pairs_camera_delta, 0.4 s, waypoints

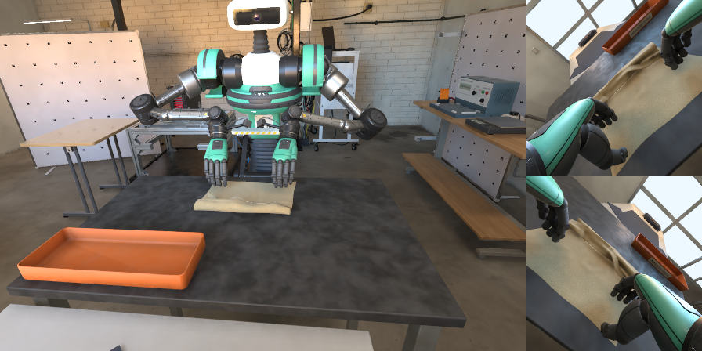R -135 11 965, 4 91 42, -1 42 -91, 50, tips 15 14 124, 21 79 125, 4 79 125, -13 80 122, -28 82 109. L 57 14 934, 3 91 41, 28 -40 87, 50, tips 15 -14 124, 21 -80 126, 4 -79 125, -12 -80 122, -27 -82 110. Base. Camera 438, -4 -91 -42

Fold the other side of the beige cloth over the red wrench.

R: position x=+0 y=+13 z=+1 rotation rx=+0.0 ry=+0.0 rz=+0.1 thumb thumb_x=+0 thumb_y=+0 thumb_z=+0 index index_x=+0 index_y=+0 index_z=+0 middle middle_x=+0 middle_y=+0 middle_z=+0 little little_x=+0 little_y=-1 little_z=+1 | L: position x=+1 y=+13 z=+3 rotation rx=+0.1 ry=+0.0 rz=+0.0 grip=+1 thumb thumb_x=+0 thumb_y=+0 thumb_z=+0 index index_x=+0 index_y=+0 index_z=-1 ring ring_x=+0 ring_y=+0 ring_z=+0 little little_x=+0 little_y=+0 little_z=+0 | base forward=+0 left=+0 turn_left=+0.0
